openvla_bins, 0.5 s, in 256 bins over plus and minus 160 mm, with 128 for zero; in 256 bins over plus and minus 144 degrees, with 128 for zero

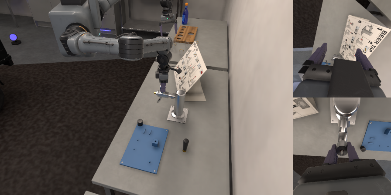R 99 -59 1233, 1 76 65, -2 65 -76, 33. L 161 -470 1470, 13 83 55, 99 -11 -6, 94. Base. Camera 942, -1 -76 -64

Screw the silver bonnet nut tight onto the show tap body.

128 128 128 129 171 164 0 128 128 128 128 128 128 255 128 128 128
